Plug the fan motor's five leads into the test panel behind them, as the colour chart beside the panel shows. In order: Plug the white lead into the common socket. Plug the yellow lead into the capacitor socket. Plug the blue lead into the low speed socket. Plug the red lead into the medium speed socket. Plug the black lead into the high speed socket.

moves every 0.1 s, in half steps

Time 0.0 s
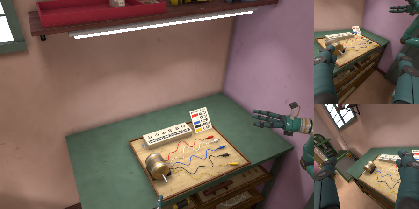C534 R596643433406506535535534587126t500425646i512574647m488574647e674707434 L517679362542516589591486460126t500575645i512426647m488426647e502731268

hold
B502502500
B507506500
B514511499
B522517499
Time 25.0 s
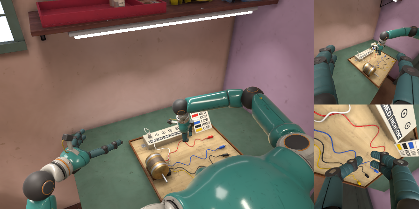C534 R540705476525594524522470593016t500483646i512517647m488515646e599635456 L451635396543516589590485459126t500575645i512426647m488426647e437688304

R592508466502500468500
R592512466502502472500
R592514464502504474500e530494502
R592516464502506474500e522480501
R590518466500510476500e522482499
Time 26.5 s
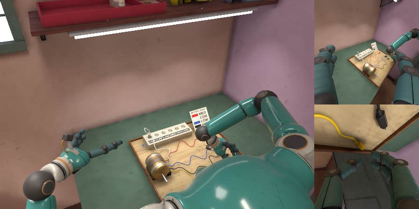C534 R594721456573568500532465588016t500483646i512517647m488515646e613639456 L451635396543516589590485459126t500575645i512426647m488426647e437688305

hold
R500502500
R498510498
R496518498
R496520498500502500500
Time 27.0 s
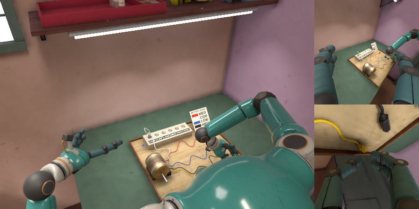C534 R594724455573568500532465588016t500483646i512517647m488515646e612640456 L451635396543516589590485459126t500575645i512426647m488426647e437688304

R498518498
R500518500
R500518500
R498512502
R498506502
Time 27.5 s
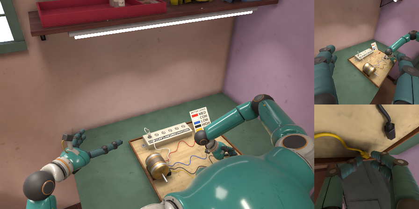C534 R594728456573568500533465588016t500483646i512517647m488515646e611644456 L451635396543516589590485459126t500575645i512426647m488426647e437688304

R500504502
R500504502
R500502502
hold
hold
R500504500
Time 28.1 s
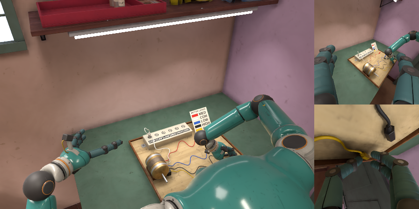C534 R594728456573568500533466588016t500483646i512517647m488515646e611644456 L451635396543516589590485459126t500575645i512426647m488426647e437688304

R500506498i500496500m500496500
Ri500495500
Ri500495500m500496500
Ri500495500m500495500
Ri500495500
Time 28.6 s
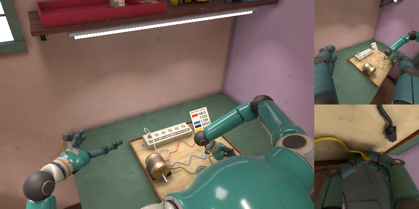C534 R594729456573568499533466588010t500484645i512511647m488511646e610644456 L451635396543516589590485459126t500575645i512426647m488426647e437688305

Ri500495500m500495500
Ri500495500m500495500
Ri500499500m500495500
Rt500509496i500493496m500494497
Rt500519491i500485492m500488493
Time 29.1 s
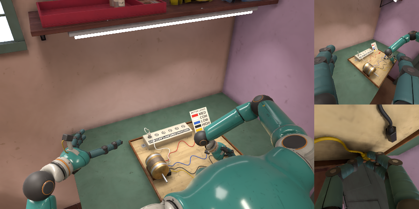C534 R594729456573568500533466588003t500486644i512508647m488503645e610644456 L451635396543516589590485459126t500575645i512426647m488426647e437688305

Rt500526486i500479489m500484490
Rt500522489i500479489
Rt500521489i500478489m500491495
hold
hold
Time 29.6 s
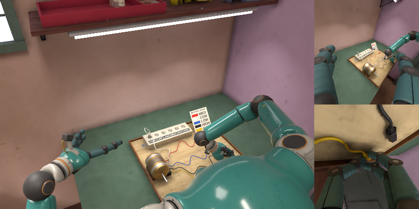C534 R594729456573568500533466588000t500491643i512509647m488497641e610644456 L451635396543516589590485459126t500575645i512426647m488426647e437688304

R500494500i500477488
R500486502
R498478502t500514493i500481491m500495498
R492474503498502504500t500509497i500485494m500499501
R482464507501504514500t500506498i500488495m500501501
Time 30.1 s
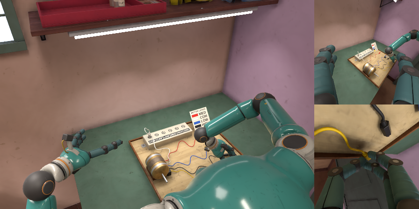C534 R592724456571570499534467588000t500491643i512510647m488498643e612642456 L451635396543516589590485459126t500575645i512426647m488426647e437688305

R475456512504504526500e530452500
R463456516504506532500t500508497i500486495m500499500
R453458521504508534500
R441460524504506534500
R436464526504506534500
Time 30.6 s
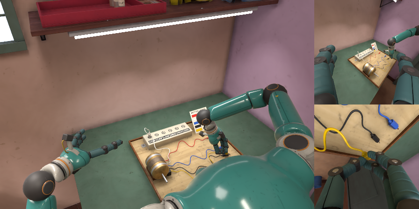C534 R581714461550587499547475585000t500490644i512509648m488499643e619631455 L451635396543516589590485459126t500575645i512426647m488426647e437688305

R428468531504506534500t500510496i500486494m500498499
R422472533504506534500
R414478536504508536500
R412482538504508536500
R412484538506506534500
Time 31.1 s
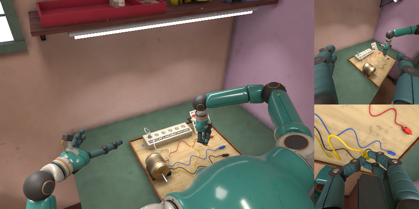C534 R556706471516599501559490580000t500490644i512509648m488498643e618629456 L451635396543516589590485459126t500575645i512426647m488426647e437688305

R412488536506506534500i500485494m500497499e478502503
R412492536504506534500t500512494i500483492m500495498
R412492538504506534500t500515493i500481491m500493497
R412496538506506536500t500512494i500483492m500496498
R414500538506506536500t500515493i500481491m500494497
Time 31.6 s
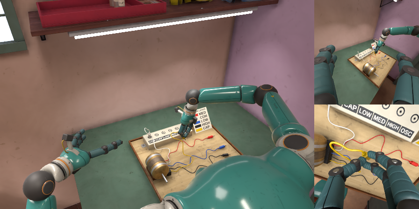C534 R530704481484599505564506577000t500491644i512509648m488497643e611632456 L451635396543516589590485459126t500575645i512426647m488426647e437688305

R420504535504506536500t500517491i500479490m500493496
R426506535504508536500t500519489i500477488m500491494
R432506533506508536500t500521487i500475487m500489493
R440510528506506536500t500522487i500474486m500489493e494530496
R450514525506506536500m500489494e502532496
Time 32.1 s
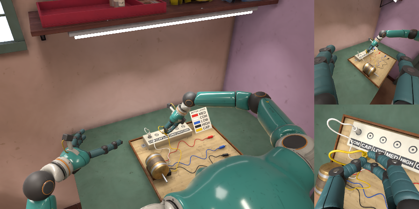C534 R512705490456589511564523573000t500492643i512509648m488496642e607641456 L451635396543516589590485459126t500575645i512426647m488426647e437688305

R457516523506506536500
R471520518504506536500
R483516513504506534500
R493510509503504520500t500519490i500476488m500491495
R498504502t500514493i500480490m500495497
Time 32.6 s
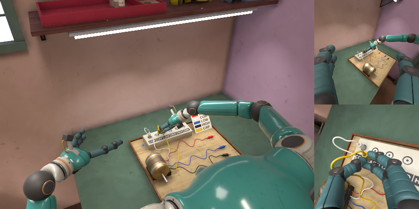C534 R504709494433572517559538572000t500492643i512509648m488496642e610651454 L451635396543516589590485459126t500575645i512426647m488426647e437688304

Rt500508497i500485494m500499500
hold
Rm500499500
Rm500498499
R500500502
R495502510506500500500
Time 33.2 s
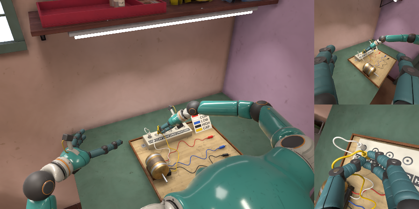C534 R504709494433573517559537572000t500491644i512509649m488498643e610651454 L451635396543516589590485459126t500575645i512426647m488426647e437688304

R487504521510500497500
R487508521512500495500
R489510517514500495500
R495512510512502497500
R496512504510502497500
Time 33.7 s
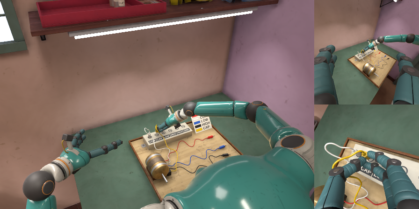C534 R502711499436572525560528575000t500491644i512509649m488497643e606652455 L451635396543516589590485459126t500575645i512426647m488426647e437688304

R498512502
R500512500502500500500
R502512500
R500512500
R500510500
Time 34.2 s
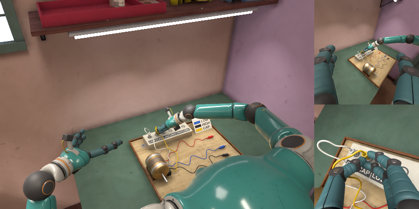C534 R502714499436572527560525576000t500491644i512509649m488497643e605653454 L451635396543516589590485459126t500575645i512426647m488426647e437688304

R500512500
R500514500t500513494i500483492m500495498
R500516500t500515493i500481491m500493497
R502516500t500518491i500479490m500492496
Rt500520489i500477488m500490494
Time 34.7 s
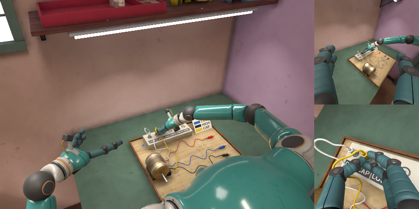C534 R501715499436572527560525576000t500491644i512508648m488497643e605654454 L451635396543516589590485459126t500575645i512426647m488426647e437688304

Rt500522487i500475487m500489493
Rt500523487i500474486m500488493
hold
Rt500522487
R500502500t500515492i500482490m500496497e496492502
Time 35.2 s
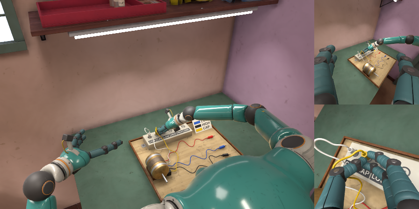C534 R501715499436571527560525576000t500492644i512508648m488495643e605654454 L451635396543516589590485459126t500575645i512426647m488426647e437688304

R500498500t500502499i500496496m500509502
R500496500t500493502i500506498m500517504
R500494500t500491502i500506498m500518504
R498490502494506502500t500490502i500506499
R496488502486514505500t500494501i500504500m500507501
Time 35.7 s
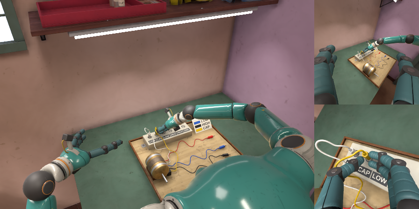C534 R501715499436572527561526575009t500486645i512513646m488511646e605653454 L451635396543516589590485459126t500575645i512426647m488426647e437688305

R494488500484518507500t500499500
R494490500484518507500
R496494500490510503500i500499500
hold
hold
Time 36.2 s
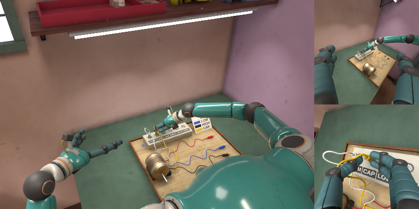C534 R500712500436572527568537563015t500484645i512515646m488515647e604653454 L451635396543516589590485459126t500575645i512426647m488426647e437688304

Rt500504500i500497500m500496500
Rt500505500i500496500m500495500
Ri500496500m500495500
Rt500505500i500495500m500495500
Rt500505500i500495500m500495500
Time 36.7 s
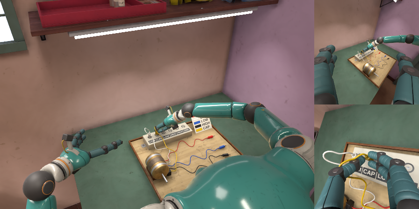C534 R500712500436572526568537563004t500489645i512510646m488509647e604653454 L451635396543516589590485459126t500575645i512426647m488426647e437688304

Rt500505500i500495500m500495500
R500502500t500505500i500495500m500499500
R500508500t500500499i500495500
R502516498t500499500i500495500
R504522498t500506497i500496498m500495498
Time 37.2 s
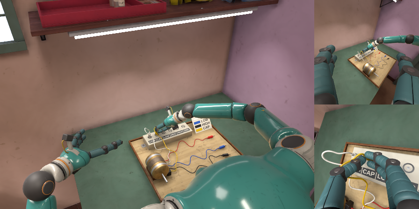C534 R500713500436572527568537564000t500490646i512503646m488508647e604653454 L451635396543516589590485459126t500575645i512426647m488426647e437688304

R504528496t500509497m500494498
R504534496498502498500
R506540496
R506544496
R506550496
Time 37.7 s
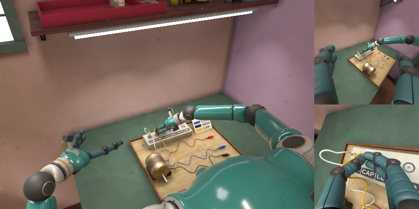C534 R501714500434570528567538563000t500490646i512502644m488504646e605655453 L451635396543516589590485459126t500575645i512426647m488426647e437688304

R506550494
hold
hold
R502534496
R502524496
R500516498e492492503
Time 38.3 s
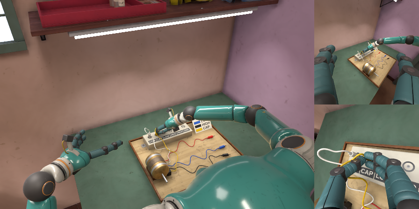C534 R501714500435570528568538563000t500491646i512503645m488504646e606655454 L451635396543516589590485459126t500575645i512426647m488426647e437688304

R500508500
R500498500
R500492502
R500492502
hold
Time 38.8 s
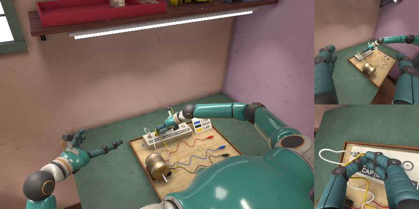C534 R501713499436572527568537563000t500495645i512505646m488503646e605653454 L451635396543516589590486459126t500575645i512426647m488426647e437688305

hold
R500500502t500505498i500496499
hold
R500502500t500501499i500499499m500501500
R500500500t500493500i500506500m500507501
Rt500488501i500510500m500511501
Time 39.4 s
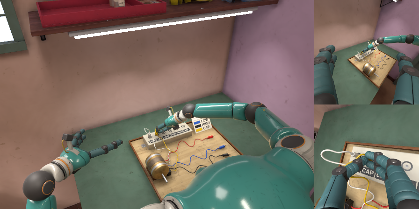C534 R501712500436572527568537563000t500494645i512506646m488505646e605653454 L451635396543516589590486459126t500575645i512426647m488426647e437688305

Rt500488501i500511501m500511501
R502500498
R504496498t500495500i500504500
R506492498i500501500
R510490495
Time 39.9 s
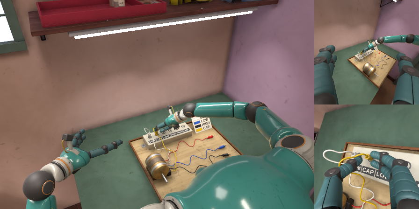C534 R502711499436572527569537563017t500482645i512516647m488516647e606652454 L451635396543516589590485459126t500575645i512426647m488426647e437688305

R518486493
R523482490500498498500
R525476490499492486500t500501500
R526472492498486474500
R532474492498482468500
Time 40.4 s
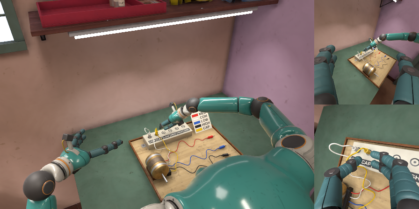C534 R508705497442578524568530566017t500482645i512516647m488516647e610646455 L451635396543516589590485459126t500575645i512426647m488426647e437688305

R544480491498482468500t500501500
R555484490498482468500
R563488488498482468500e510462501
R569494487500482468500e514464501
R571498487500482468500
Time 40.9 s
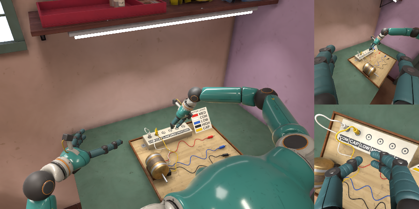C534 R522701495462591516563513576016t500483645i512516647m488516647e613635456 L451635396543516589590485459126t500575645i512426647m488426647e437688305

R575504487500484466500
R577502487500484466500
R581508487500484468500
R579512487502484468500
R577514487502484468500
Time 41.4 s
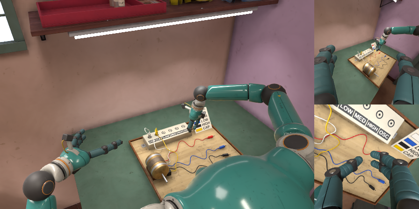C534 R546703490493599513550493586016t500483645i512516647m488516647e619631455 L451635396543516589590485459126t500575645i512426647m488426647e437688304

R575516487502484468500
R571520487502484466500e508488497
R569520487502484466500e502490500
R565520490502486468500e502496500
R561524490502486468500
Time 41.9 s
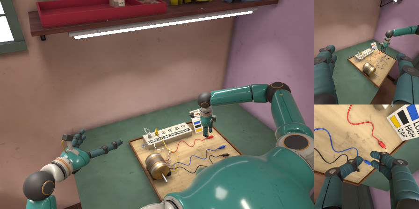C534 R567708487521596516532478592016t500483645i512516647m488516647e622629455 L451635396543516589590485459126t500575645i512426647m488426647e437688304

R555524490502486466500
R551528489502486466500
R544528491504486468500
R538528492504486466500
R530528494504486466500
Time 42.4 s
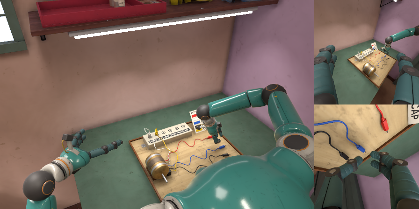C534 R581715485548585523511468594016t500483645i512516647m488516647e618632456 L451635396543516589590485459126t500575645i512426647m488426647e437688305

R524528494502486466500
R516530495502486468500
R510528497502488470500
R504518498503492482500
R500506500
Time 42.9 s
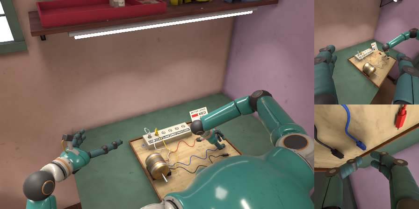C534 R585722484566568531491465593016t500483645i512516647m488516647e608639456 L451635396543516589590485459126t500575645i512426647m488426647e437688304

hold
hold
R500512500498502498500
R500522500e486510499
R500526500
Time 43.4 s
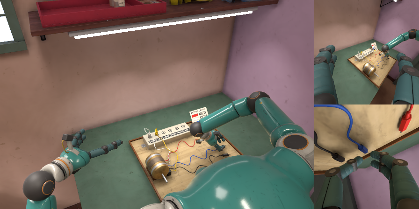C534 R585725484567568531491466594016t500483645i512516647m488516647e606640456 L451635396543516589590485459126t500575645i512426647m488426647e437688304

R500520500
R502518498
R500514500
R498508500
hold
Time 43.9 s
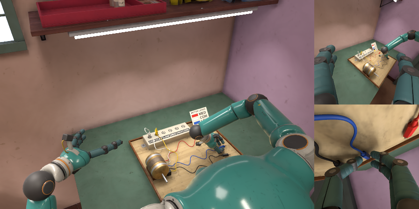C534 R585728484567568531491466594016t500483645i512516647m488516647e605643456 L451635396543516589590485459126t500575645i512426647m488426647e437688304

R500500500
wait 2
R498502500
R498504500t500504500i500496500m500495500
Ri500495500m500494500
Rt500504500i500495500
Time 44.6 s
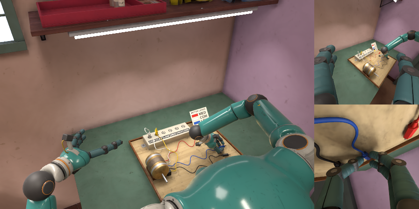C534 R585729484567568531492466594011t500485645i512514647m488513647e604643456 L451635396543516589590485459126t500575645i512426647m488426647e437688304

Rt500504501i500495500m500494500
Rt500505500i500494500m500494500
Rt500499500i500499500m500494500
Rt500506497i500495497m500496498
Rt500515492i500487493m500490494
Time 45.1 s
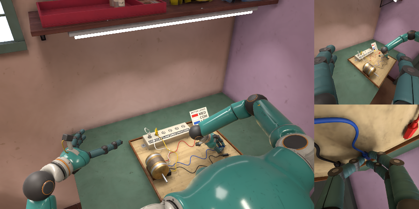C534 R585729484567568531491466594003t500488645i512511647m488505646e604643456 L451635396543516589590485459126t500575645i512426647m488426647e437688304

Rt500525486i500480490m500484490
Rt500524486i500478489m500485491
Rt500522487
hold
Rt500518490i500480491m500492496
Rt500513493i500484493m500496498
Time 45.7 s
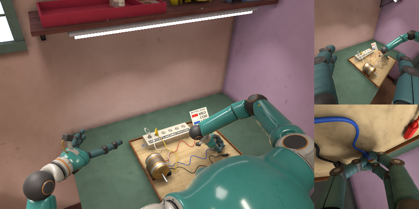C534 R585729484567568531492466594000t500494643i512511647m488499642e604643456 L451635396543516589590485459126t500575645i512426647m488426647e437688304

Rt500507497i500489496m500500501
hold
R500494500m500499500
R498488502i500488495m500498499
R496480502
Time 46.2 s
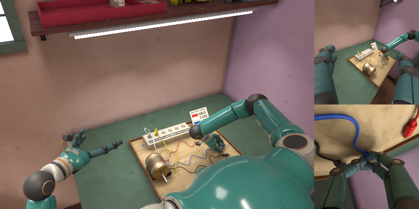C534 R585727484566568531492466594000t500493644i512512647m488501644e605643456 L451635396543516589590485459126t500575645i512426647m488426647e437688304

R494472500500500504500
R488464503499506514500
R482458505498510524500
R472458506496512530500
R466460506496514532500
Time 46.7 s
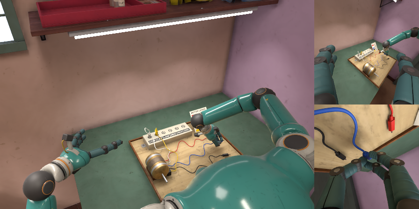C534 R580718485556579526503467594000t500493644i512512647m488500644e611635456 L451635396543516589590485459126t500575645i512426647m488426647e437688304

R460462507496514532500
R454466509498512532500e516474499
R449470509498512532500
R443472510496514532500
R443476512496514532500
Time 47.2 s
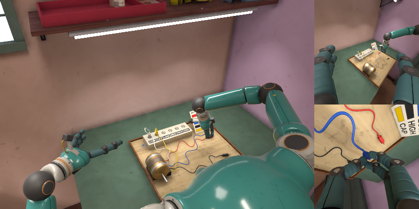C534 R568710487535592519522473594000t500493644i512512647m488500644e615630456 L451635396543516589590485459126t500575645i512426647m488426647e437688305

R441480512498512532500
R437484512498512532500
R435486512496512532500
R433490510496514534500
R435492512498514534500
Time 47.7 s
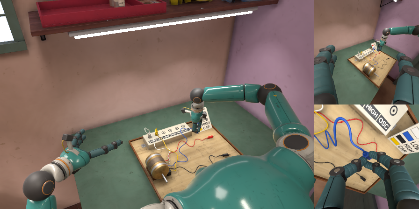C534 R548705490504599513541487590000t500493644i512512647m488500644e614631456 L451635396543516589590485459126t500575645i512426647m488426647e437688305

R435494512498512532500e492508501
R437496512498512532500
R437498512498514532500
R441502512496512532500t500510496i500487495m500497499
R445504514496512534500
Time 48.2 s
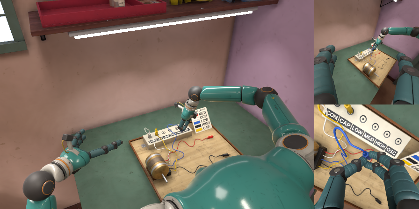C534 R532704493478597511553502585000t500493644i512512647m488500644e612636456 L451635396543516589590485459126t500575645i512426647m488426647e437688304

R451506513498514534500
R453508511498514532500t500510495i500486494m500496498
R457510511498512532500t500511494i500485494m500495498
R465514510498512532500t500512494
R473516510498512534500
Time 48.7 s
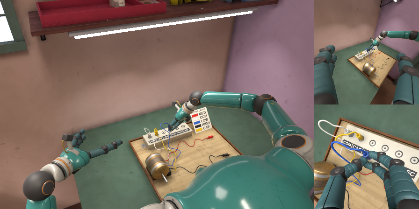C534 R517706497449585513559524577000t500493644i512512647m488500644e613645455 L451635396543516589590485459126t500575645i512426647m488426647e437688304

R481516509498514534500
R489516509498512530500t500513493i500483493m500494497e523530490
R494508506499508518500
hold
R500500498500500502500
